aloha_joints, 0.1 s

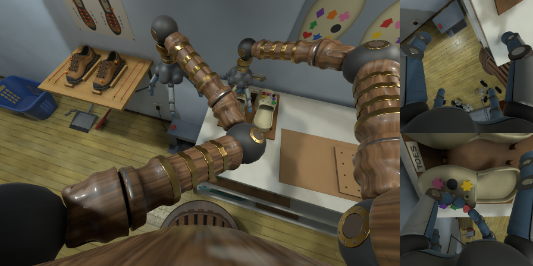R joints 29 84 -113 74 91 -66 -72, 783 -177 96, 0 0 -100, -48 88 0, 18, tips 0 -18 163, 137 0 165, 0 19 162, -136 0 165. L joints -63 66 80 110 -70 -107 48, 634 127 258, 0 0 -100, 0 -100 0, 195, tips 0 110 179, 110 0 179, 0 -110 179, -110 0 179. Torso joints 431. Base. Camera 104 0 858, 48 2 -88, 4 -100 0
[-1.099, 1.160, 1.392, 1.919, -1.224, -1.863, 0.840, 1.00, 0.000, 0.110, 0.179, 0.110, 0.000, 0.179, 0.000, -0.110, 0.179, -0.110, 0.000, 0.179, 0.499, 1.475, -1.977, 1.295, 1.580, -1.155, -1.252, 0.09, 0.000, -0.018, 0.163, 0.137, 0.000, 0.165, 0.000, 0.019, 0.162, -0.136, 0.000, 0.165, 0.431, 0.000, 0.000, 0.000]

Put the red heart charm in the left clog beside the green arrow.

[-1.099, 1.160, 1.392, 1.919, -1.225, -1.863, 0.840, 1.00, 0.000, 0.110, 0.179, 0.110, 0.000, 0.179, 0.000, -0.110, 0.179, -0.110, 0.000, 0.179, 0.500, 1.475, -1.977, 1.296, 1.580, -1.155, -1.251, 0.08, 0.000, -0.017, 0.161, 0.137, 0.000, 0.165, 0.000, 0.018, 0.162, -0.136, 0.000, 0.166, 0.431, 0.000, 0.000, 0.000]
